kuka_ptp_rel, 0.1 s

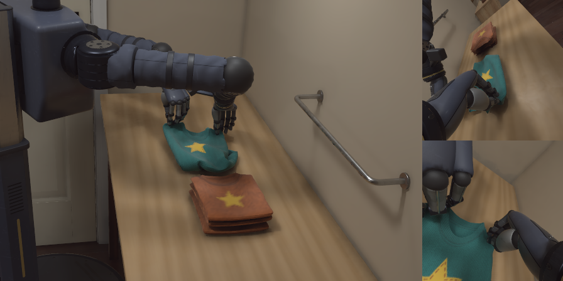R joints 92 47 -119 100 72 -27 21, 553 -161 44, 0 0 -100, 73 69 0, 0, tips 15 40 124, 22 51 126, 4 50 126, -12 47 121, -28 49 109. L joints 66 21 -81 99 84 -60 -28, 421 -75 77, 1 0 -100, 17 98 0, 0, tips 15 -37 125, 22 -50 126, 5 -51 126, -13 -47 121, -28 -49 110. Torso joints 662. Camera -617 -1355 864, 62 64 -46, 75 -66 7

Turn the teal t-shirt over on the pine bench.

R: PTP_REL {A1 1.00, A2 0.16, A3 0.41, A4 0.49, A5 1.16, A6 -0.98, A7 -0.51}
L: PTP_REL {A1 0.47, A2 0.02, A3 0.37, A4 0.30, A5 0.33, A6 -0.48, A7 0.35}
